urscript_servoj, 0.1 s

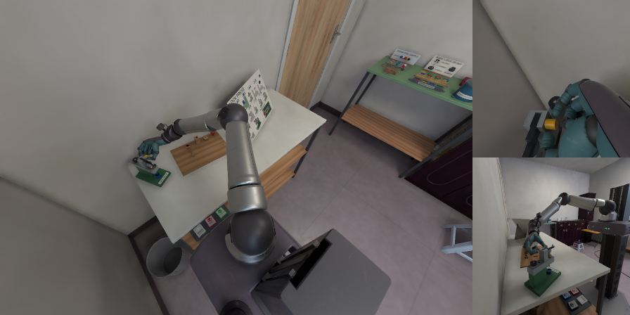R joints 32 77 46 66 27 49 -42, 657 126 138, -36 76 -54, 90 43 0, 12, tips 17 27 106, 17 67 107, 7 43 74, -10 40 66, -21 39 59. Torso joints 728. Base. Camera 0 105 806, 46 -39 -80, -65 -76 0
servoj([0.5610, 1.3441, 0.8013, 1.1498, 0.4781, 0.8465, -0.7347])
rq_move(222)
set_thumb([0.017, 0.027, 0.106])
set_index([0.017, 0.067, 0.107])
set_middle([0.007, 0.043, 0.074])
set_ring([-0.010, 0.040, 0.066])
set_little([-0.021, 0.039, 0.059])
set_torso([0.728])
set_base([0.000, 0.000, 0.0000])

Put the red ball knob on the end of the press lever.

servoj([0.5620, 1.3534, 0.7909, 1.1030, 0.4697, 0.8886, -0.7249])
rq_move(220)
set_index([0.017, 0.066, 0.107])
set_middle([0.007, 0.044, 0.073])
set_base([0.000, 0.000, -0.0001])
